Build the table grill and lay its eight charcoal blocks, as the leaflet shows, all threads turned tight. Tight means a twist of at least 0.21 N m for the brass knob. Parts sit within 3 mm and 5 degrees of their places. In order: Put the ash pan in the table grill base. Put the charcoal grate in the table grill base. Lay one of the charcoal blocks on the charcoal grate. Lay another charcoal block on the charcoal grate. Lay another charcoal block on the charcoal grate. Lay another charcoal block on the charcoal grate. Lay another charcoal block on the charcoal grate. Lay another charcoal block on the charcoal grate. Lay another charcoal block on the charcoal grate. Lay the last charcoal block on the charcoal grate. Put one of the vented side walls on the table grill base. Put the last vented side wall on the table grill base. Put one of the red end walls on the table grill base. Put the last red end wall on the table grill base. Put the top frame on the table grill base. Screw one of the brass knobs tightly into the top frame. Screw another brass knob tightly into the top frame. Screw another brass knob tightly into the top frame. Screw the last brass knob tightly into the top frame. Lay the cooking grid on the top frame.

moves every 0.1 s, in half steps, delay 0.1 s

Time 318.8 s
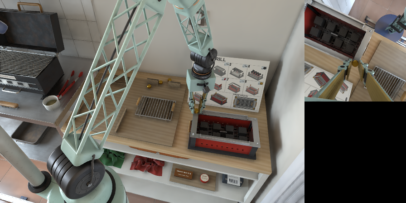C546 R547726454500600500400500501027e503541412

R500500500500568500500
R500500500500550500510
R500500500500528500508
hold
hold
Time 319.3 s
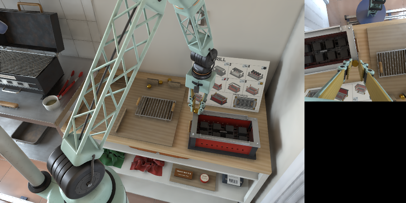C546 R547726454500600500415500553030e503541412

hold
R500500500500480500500
R500500500500446500500
R500500500500424500500
R500500500500418500500
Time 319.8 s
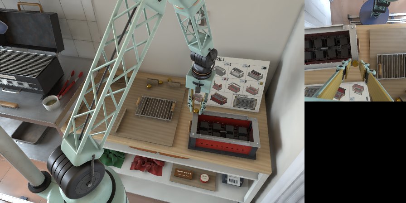C546 R547726454500600500407500537035e503541412

R500500500500420500500
R500500500500420500500
R500500500500420500500
R500500500500420500500
R500500500500420502500
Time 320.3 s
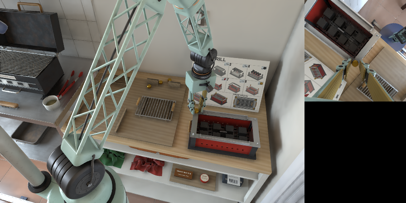C546 R547726454500600500407500463035e503541412

R500498500500418502500
R500500500500418500500
R500500500500420500500
R500500500500420500500
R500500500500420500500
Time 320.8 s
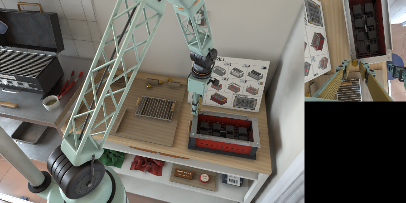C546 R547726454500600500458499409035e503541412

R498500500500420500500
R500500500500420500500
R500500500500420500500
R500500500500420500500
R500500500500418500500
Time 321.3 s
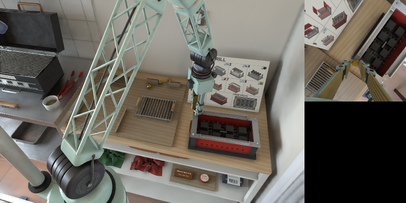C546 R547726454500600500532500405035e503541412

R500500500500418502500
R500500500500420502500
R500500500500420500500
R500498500500420500500
R500498500500426500500
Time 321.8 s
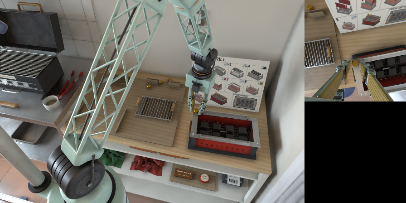C546 R547726454500600500588500453035e503541412

R502500500500444500500
R500500500500464500500
R500500500500484500500
R500502500500496500500
hold
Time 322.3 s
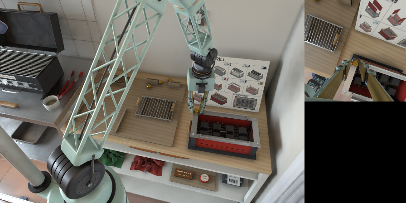C546 R547726454500600499600500497035e503541412

R500500500500500500487
hold
hold
hold
hold
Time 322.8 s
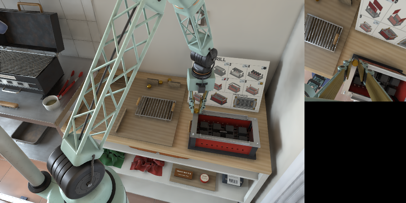C546 R547726454500600499600500497027e503541412

hold
R500500500500500500494
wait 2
R500500500500536500490
R500500500500570500500
R500500500500582500500
R500500500500584500500
R500500500500584500500
